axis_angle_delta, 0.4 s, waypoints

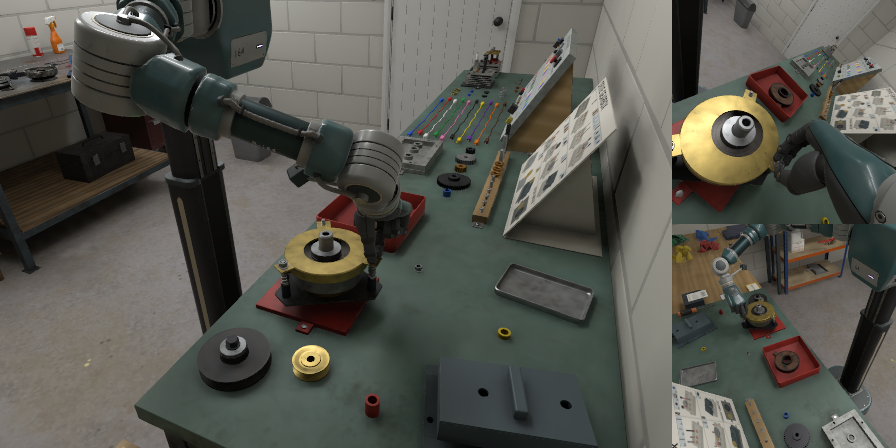R 505 -274 120, 0 -1 -100, -16 99 0, 5, tips 13 36 124, 24 55 126, 7 57 125, -10 41 57, -22 41 52. Base. Camera 713 -848 534, -37 78 -51, 91 42 -2

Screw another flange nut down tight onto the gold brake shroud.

position: 0.1 0.1 -0.1; rotation: 0.00 0.00 -1.00 45.0; gripper: 0.0; thumb: 0.4 1.3 -0.4; index: -0.2 -0.7 -0.2; middle: -0.1 -0.9 -0.4; ring: -0.1 0.1 -0.1; little: 0.0 0.0 0.0
base: 0.0 0.0 0.0
